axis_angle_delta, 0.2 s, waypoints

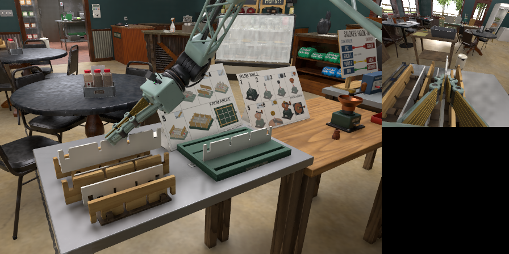R 924 256 142, 0 83 -56, 100 0 0, 5. Base. Camera 117 481 510, 78 -49 -38, -52 -85 1

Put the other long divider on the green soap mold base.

position: -0.1 -3.8 3.3; rotation: 0.34 0.38 0.86 0.5; gripper: 0.0
